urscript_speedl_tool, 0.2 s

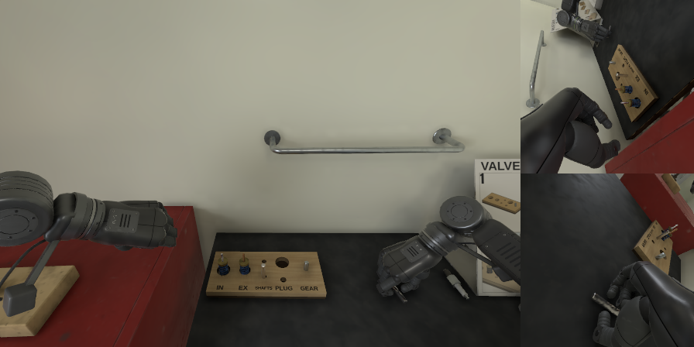R 296 505 349, -2 100 7, -98 0 -21, 11, tips 18 29 107, 18 66 108, 6 44 74, -10 40 66, -22 39 59. L -201 336 340, -4 82 57, -100 0 -6, 9, tips 15 -30 124, 15 -64 126, 7 -44 74, -10 -40 66, -21 -39 60. Base. Head 9 20. Camera 503, -1 48 88, 100 2 0

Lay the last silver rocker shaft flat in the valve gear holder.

speedl(in_tool([0.001, 0.000, 0.010, 0.00, 0.00, 0.00]), a=5) # right
rq_move(225) # right
set_thumb([0.000, 0.000, 0.000]) # right
set_index([0.000, 0.000, 0.000]) # right
set_middle([0.000, 0.000, 0.000]) # right
set_ring([0.000, 0.000, 0.000]) # right
set_little([0.000, 0.000, 0.000]) # right
speedl(in_tool([0.000, 0.000, 0.000, 0.00, 0.00, 0.00]), a=5) # left
rq_move(231) # left
set_thumb([0.000, 0.000, 0.000]) # left
set_index([0.000, 0.000, 0.000]) # left
set_middle([0.000, 0.000, 0.000]) # left
set_ring([0.000, 0.000, 0.000]) # left
set_little([0.000, 0.000, 0.000]) # left
set_base([0.000, 0.000, 0.00])
set_head([0.00, 0.00])
